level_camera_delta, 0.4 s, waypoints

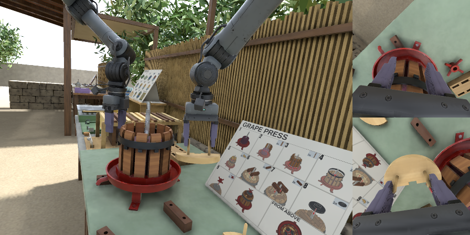R 89 181 611, 5 100 4, -100 5 0, 73. L -215 194 750, 0 100 0, 38 0 93, 60. Base. Camera 396, 2 18 98, 100 -9 0

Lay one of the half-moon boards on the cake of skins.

R477432526495425507490 L500500500
